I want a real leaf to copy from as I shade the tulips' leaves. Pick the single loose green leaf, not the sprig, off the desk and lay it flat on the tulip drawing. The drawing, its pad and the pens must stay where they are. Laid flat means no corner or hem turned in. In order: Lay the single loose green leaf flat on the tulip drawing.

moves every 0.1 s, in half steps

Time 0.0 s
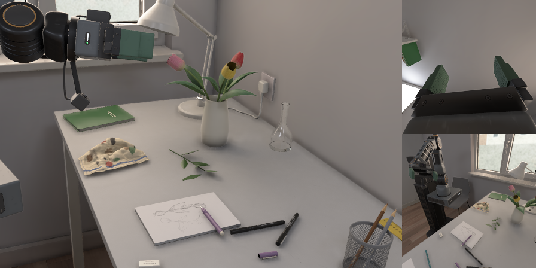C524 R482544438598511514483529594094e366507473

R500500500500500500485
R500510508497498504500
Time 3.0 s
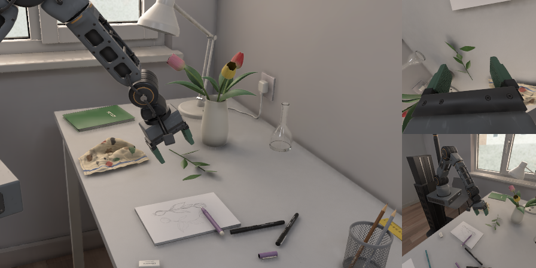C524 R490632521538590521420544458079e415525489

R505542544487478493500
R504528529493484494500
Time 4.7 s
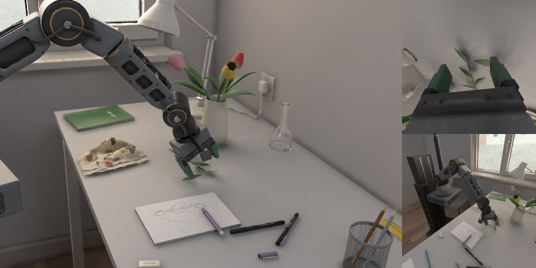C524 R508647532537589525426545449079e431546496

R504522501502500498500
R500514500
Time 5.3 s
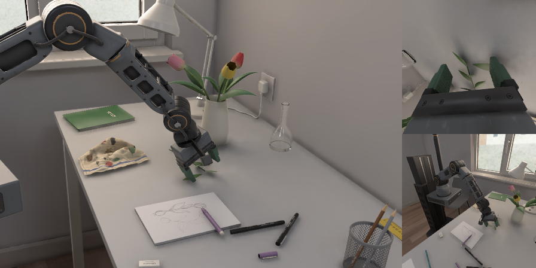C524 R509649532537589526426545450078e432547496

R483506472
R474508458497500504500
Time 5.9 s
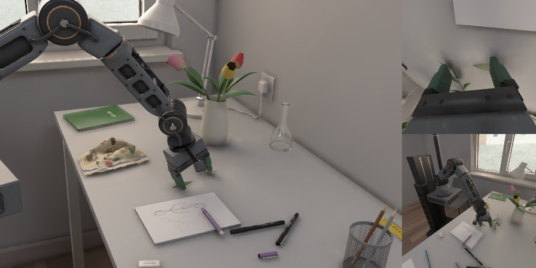C524 R503650521528594520422534447079e432544492

R496502491484500519500
R490498490484500519500
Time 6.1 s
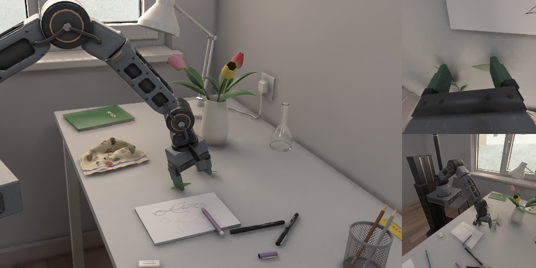C524 R502651520520597514420524445079e432546493

R478500479483500523500
R473508474483500525500
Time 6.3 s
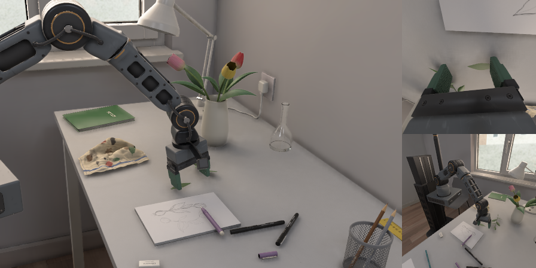C524 R500651518512599508418514444079e433547493

R474516476483500523500
R485522485489500514500
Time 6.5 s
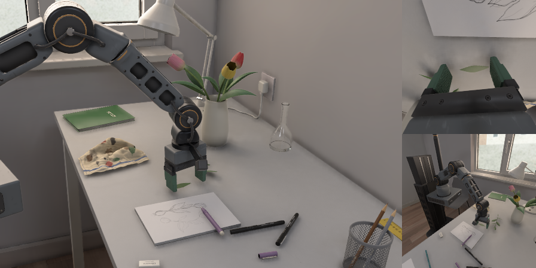C524 R497652515503600502417503444079e434548494

R493522494
R498512500
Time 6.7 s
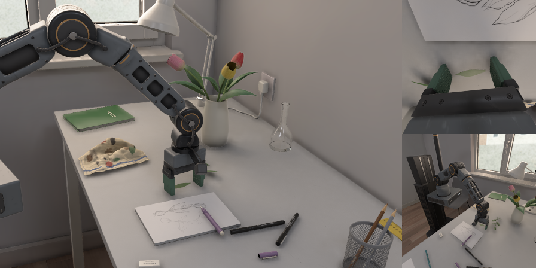C524 R496655514500600500417500444079e435550494

hold
hold
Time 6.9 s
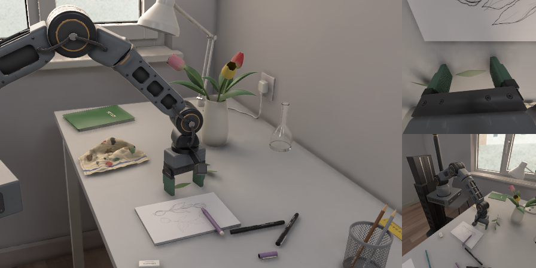C524 R496655514500600500417500444079e435550494

R500506500500500500480
hold
hold
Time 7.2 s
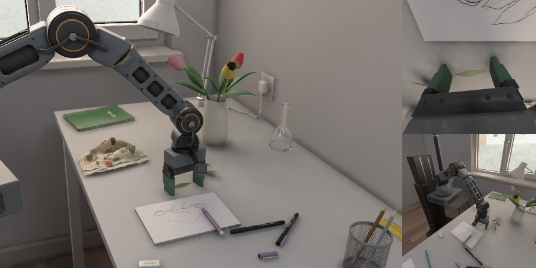C524 R496655514500600500417500444079e435550494

hold
hold
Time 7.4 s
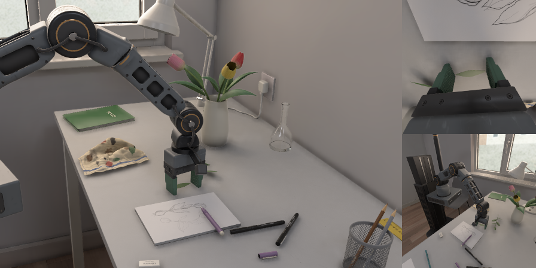C524 R496655514500600500418500443061e435550494

R500506502500500500500
hold
hold
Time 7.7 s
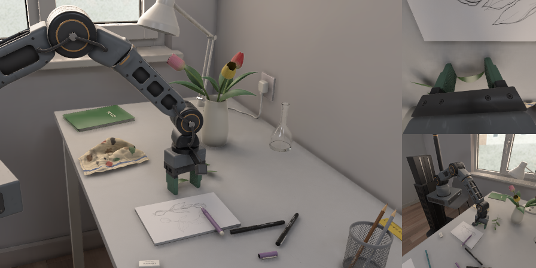C524 R496655514500600500418500443059e435550494

R500498500
R500486500
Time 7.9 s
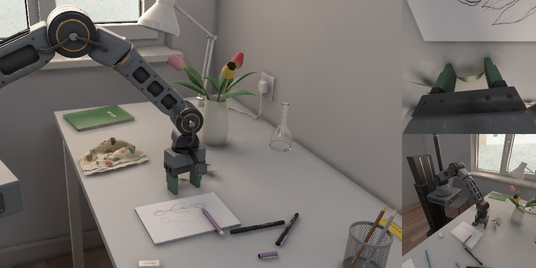C524 R496654514500600500418500443059e435550494

R498468489496496497500
R496456469490492490500
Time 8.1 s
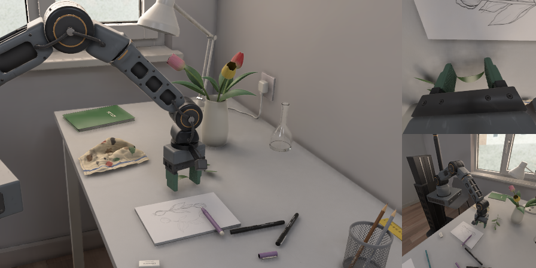C524 R496650513502600498419500442059e433548493

R496454440485486485500
R491456414481484484500
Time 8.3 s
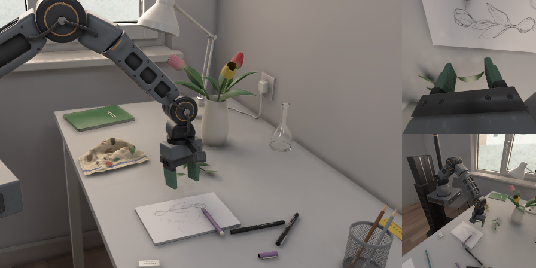C524 R495645505508599492422501437059e431542491

R488464398479482482500
R487478393479482482500
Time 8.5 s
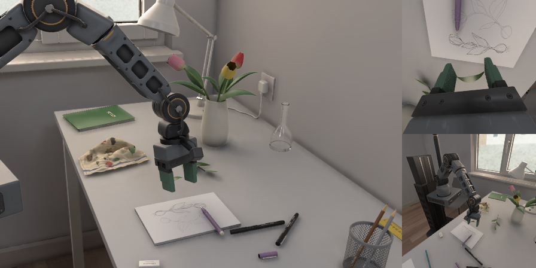C524 R494642494516598485427502432059e427536487

R490496400479484482500
R491516414481484484500
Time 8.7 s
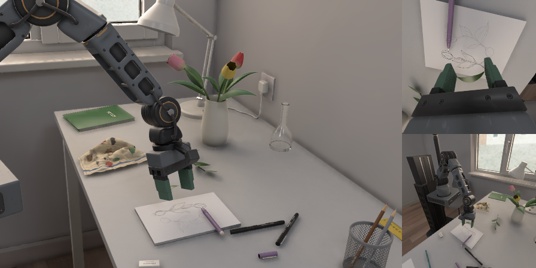C524 R493642483523595479431501428059e425532483

R493528442484486487500
R496536469489492492500
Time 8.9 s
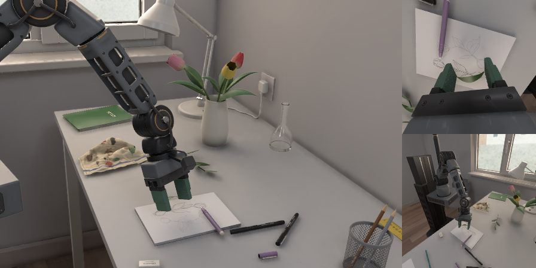C524 R492646478529593476435501424059e425532481

R498532487
R499524496
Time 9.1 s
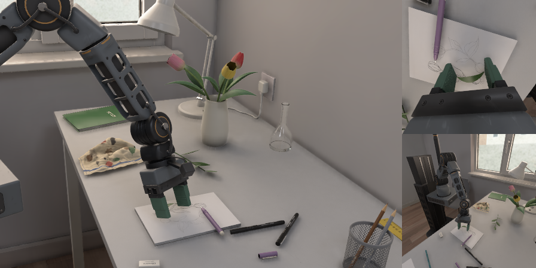C524 R492649477529592475435500424059e427534481

R500512500
hold
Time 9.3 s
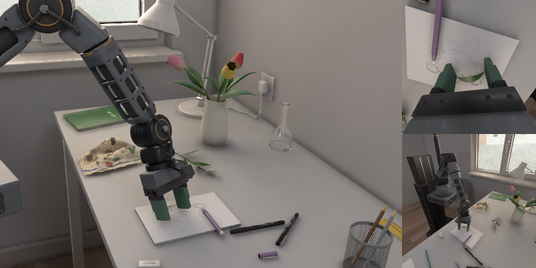C524 R492650477529592475435500424059e428535481

hold
hold
R500500500500500500516
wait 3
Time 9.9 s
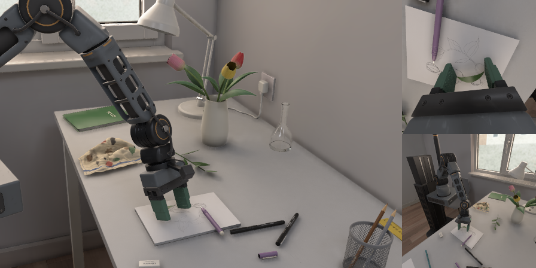C524 R492650477529592475435500424059e428535481

hold
hold
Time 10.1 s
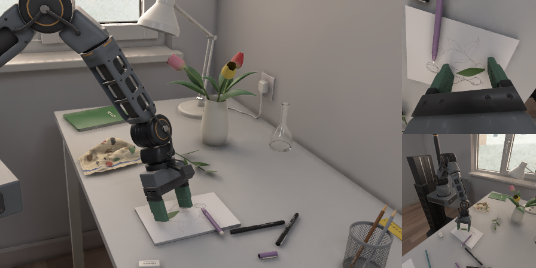C524 R492650477529592475435500424075e428535481

hold
hold
R498492500
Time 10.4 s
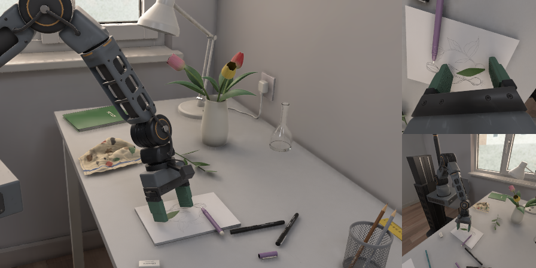C524 R492650477529592475435500424075e428535481

R498478500
R495454505
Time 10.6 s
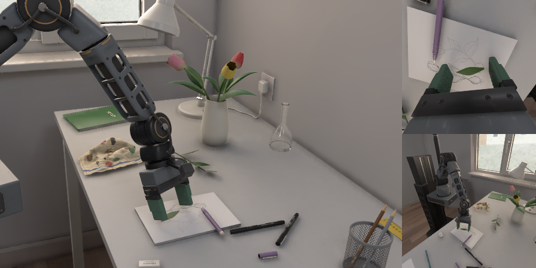C524 R491648477529592475435500424075e427534481

R488430510
R483416515
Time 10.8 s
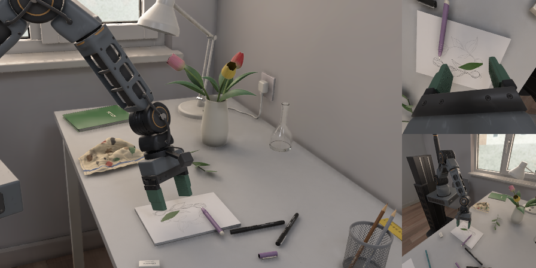C524 R490640478529592475435500424075e422529481

R478414518
R480430518
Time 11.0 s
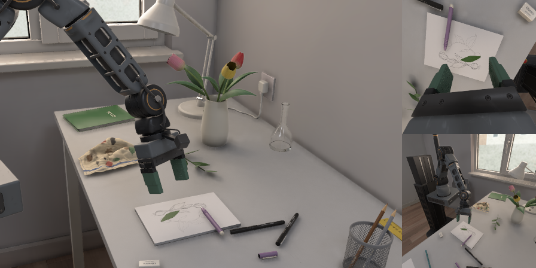C524 R488631480529592475435500424075e416524481

R485450513500500500500
R493472507
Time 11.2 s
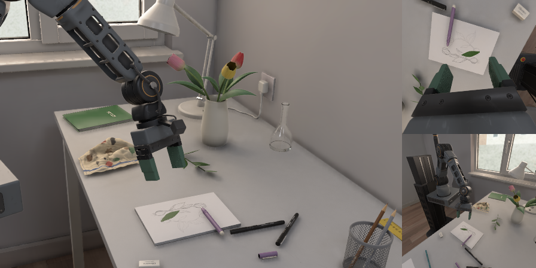C524 R486625482530592475435500424075e411521481

hold
hold
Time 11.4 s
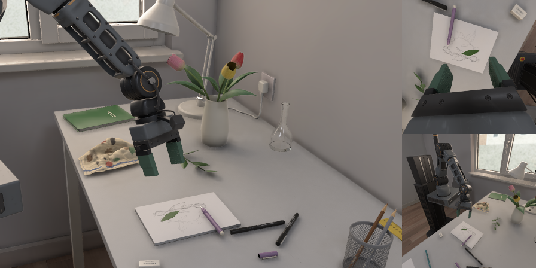C524 R486624482530592475435500424075e410520481

R500500500
hold
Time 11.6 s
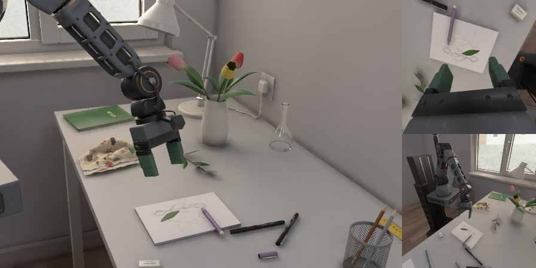C524 R486624482529592475435500424075e410520481

hold
hold
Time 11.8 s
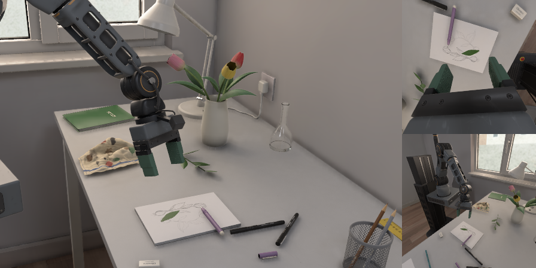C524 R486624482529592475435500424075e410520481

hold
hold
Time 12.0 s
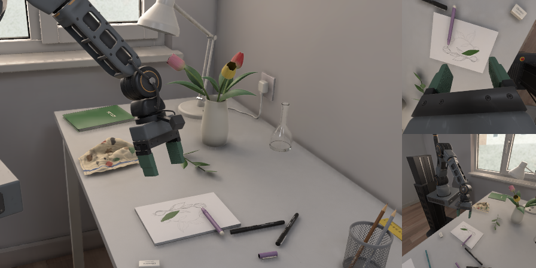C524 R486624482529592475435500424075e410520481

hold
hold
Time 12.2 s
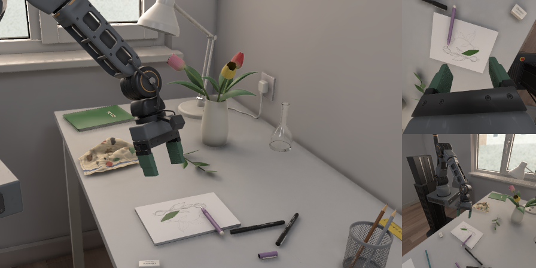C524 R486624482529592475435500424075e410520481

done
